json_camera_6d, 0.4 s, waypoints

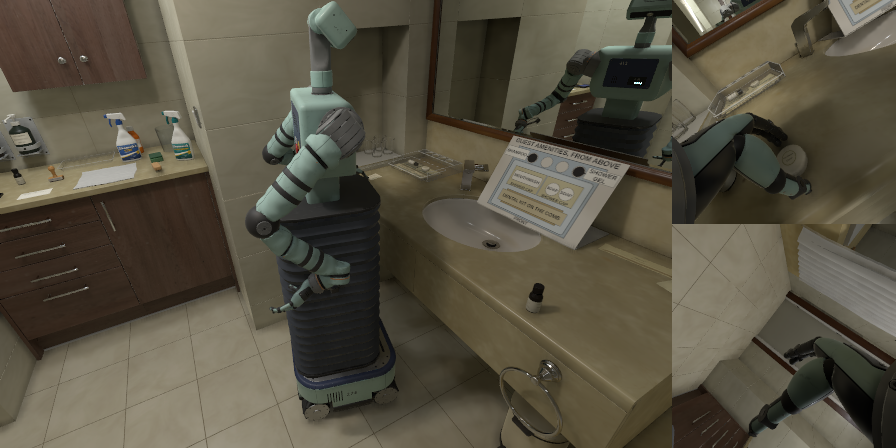R -170 237 1082, -79 10 60, -42 62 -66, 81, tips 13 -10 103, 18 89 104, 3 90 105. L 120 -182 1643, 25 93 25, -88 33 -34, 59, tips 13 -4 105, 18 -75 106, 3 -76 105. Base. Camera 1028, -6 -86 -50
{"right": {"position": [-0.170, 0.237, 1.082], "rotation": [0.441, 0.777, 0.450, -0.418, 0.621, -0.663], "gripper": 0.081, "thumb": [0.013, -0.010, 0.103], "index": [0.018, 0.089, 0.104], "middle": [0.003, 0.090, 0.105]}, "left": {"position": [0.120, -0.182, 1.643], "rotation": [0.397, 0.139, -0.907, -0.883, 0.327, -0.336], "gripper": 0.059, "thumb": [0.013, -0.004, 0.105], "index": [0.018, -0.075, 0.106], "middle": [0.003, -0.076, 0.105]}, "base": [0.000, 0.000, 0.000]}

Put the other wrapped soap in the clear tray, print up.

{"right": {"position": [-0.170, 0.237, 1.082], "rotation": [0.440, 0.777, 0.450, -0.418, 0.621, -0.663], "gripper": 0.081, "thumb": [0.013, -0.010, 0.103], "index": [0.018, 0.089, 0.104], "middle": [0.003, 0.090, 0.105]}, "left": {"position": [0.120, -0.181, 1.643], "rotation": [0.397, 0.139, -0.907, -0.883, 0.328, -0.336], "gripper": 0.037, "thumb": [0.013, -0.015, 0.105], "index": [0.018, -0.064, 0.106], "middle": [0.003, -0.063, 0.105]}, "base": [0.000, 0.000, 0.000]}
